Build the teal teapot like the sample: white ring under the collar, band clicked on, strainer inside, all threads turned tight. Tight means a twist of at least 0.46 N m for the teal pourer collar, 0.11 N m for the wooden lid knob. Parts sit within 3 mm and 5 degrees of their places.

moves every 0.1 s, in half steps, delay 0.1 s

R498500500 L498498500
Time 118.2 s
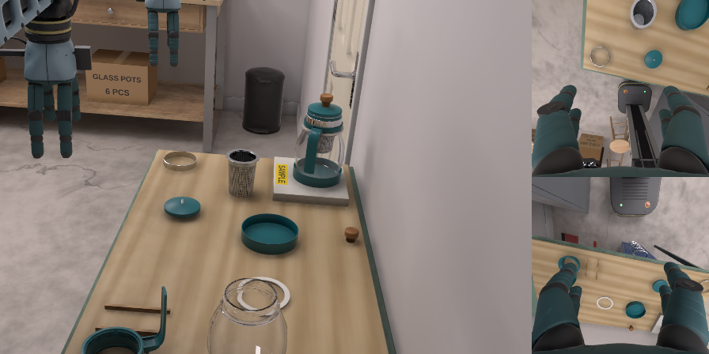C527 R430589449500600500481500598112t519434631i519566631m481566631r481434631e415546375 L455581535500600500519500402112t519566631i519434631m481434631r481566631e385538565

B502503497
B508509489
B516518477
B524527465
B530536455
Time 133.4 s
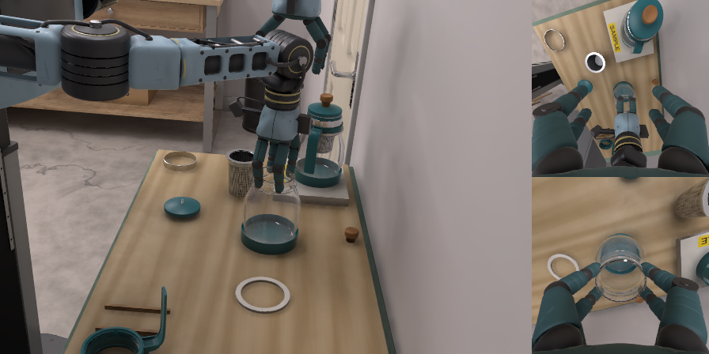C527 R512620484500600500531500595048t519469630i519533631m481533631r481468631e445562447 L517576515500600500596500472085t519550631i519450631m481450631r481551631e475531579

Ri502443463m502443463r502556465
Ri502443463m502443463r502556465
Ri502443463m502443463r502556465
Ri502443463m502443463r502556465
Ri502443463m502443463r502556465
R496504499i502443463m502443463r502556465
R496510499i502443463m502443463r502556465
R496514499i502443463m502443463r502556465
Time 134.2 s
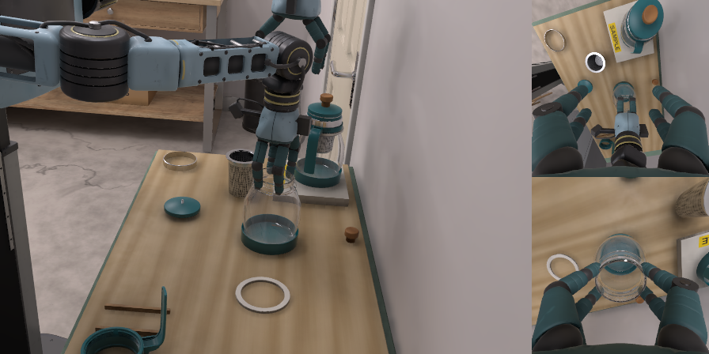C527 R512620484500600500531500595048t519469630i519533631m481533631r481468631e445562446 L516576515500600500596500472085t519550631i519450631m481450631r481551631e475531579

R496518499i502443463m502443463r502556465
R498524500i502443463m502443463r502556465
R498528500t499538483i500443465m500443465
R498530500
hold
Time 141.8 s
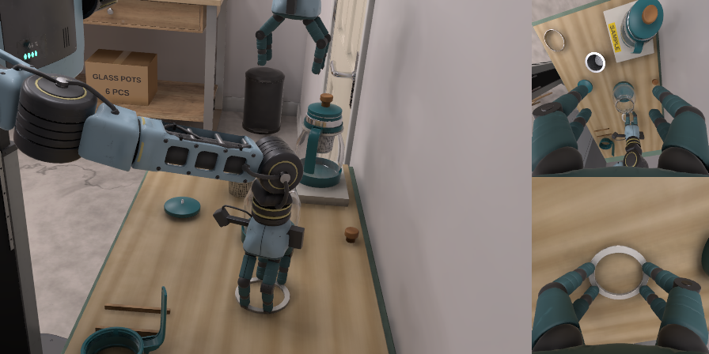C527 R510649442500600500531500595061t519459631i519536631m481536631r481460631e437575426 L517576515500600500596500472085t519550631i519450631m481450631r481551631e475531579

hold
R496496499
R496490499
R496474501
R496452503
R497424510
R498398516
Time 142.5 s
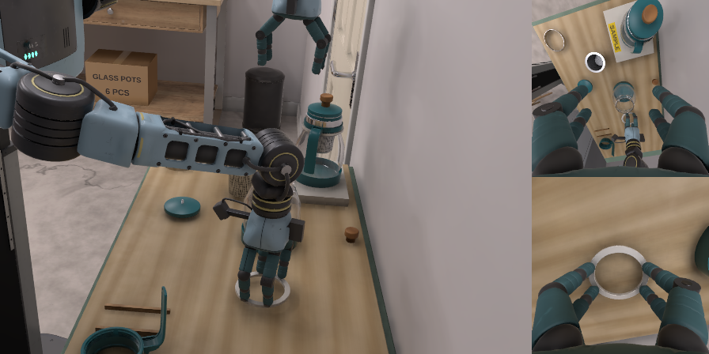C527 R510643443501600500531500595061t519459631i519536631m481536631r481460631e436572424 L517576515500600500596500472085t519550631i519450631m481450631r481551631e475531579

R499374526e507438493
R500358534
R499352550
R501358571
R503388599
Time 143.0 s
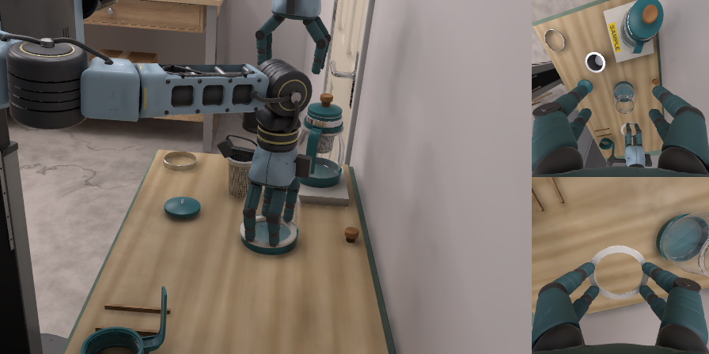C527 R510616450501600500531500595061t519459631i519536631m481536631r481460631e438559424 L517576515500600500596500472085t519550631i519450631m481450631r481551631e475531579

R505426628
R505472646
R507504648e531500605
R504526626e526510596
R502534595e516514579
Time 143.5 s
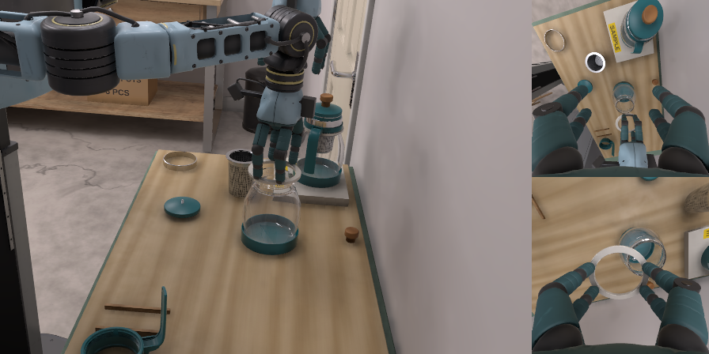C527 R512609477500600499531501595061t519459631i519536631m481536631r481460631e444556441 L517576515500600500596500472085t519550631i519450631m481450631r481551631e475531579

R499526556e508514549
Re505508525
R497504508
hold
hold
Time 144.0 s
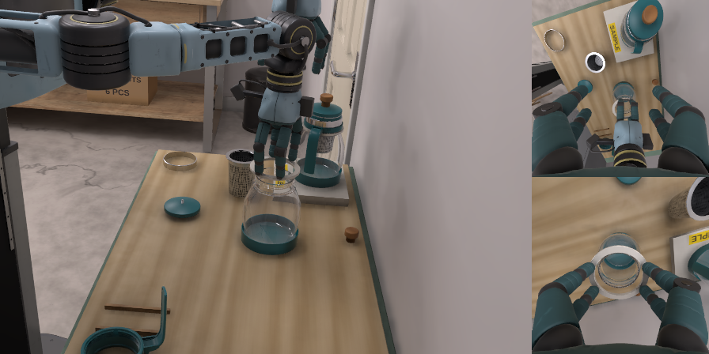C527 R513612485500600500531500595061t519459631i519536631m481536631r481460631e445558447 L517576515500600500596500472085t519550631i519450631m481450631r481551631e475531579

hold
R496502497
R496506497
R496510497
R498512498
R498512498
